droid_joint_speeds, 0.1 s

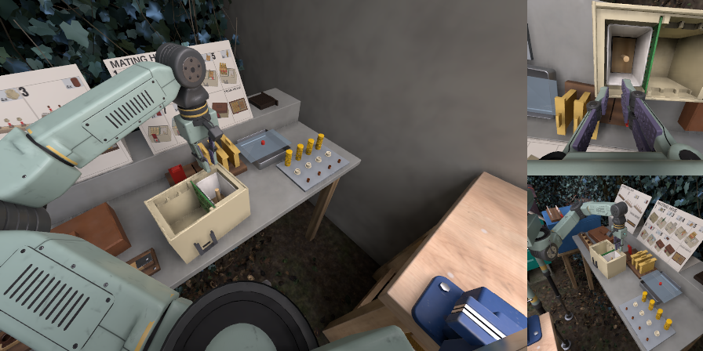R joints -60 104 71 109 70 103 96, 662 24 182, 0 0 -100, -52 86 0, 21. Torso joints 619. Base. Camera 233 -21 548, 66 -18 -73, -26 -96 0

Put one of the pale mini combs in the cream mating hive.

[0.46, 0.26, 0.53, -1.04, 0.02, -0.22, 1.05, 0.83, -0.002, 0.000, 0.000, 0.00]
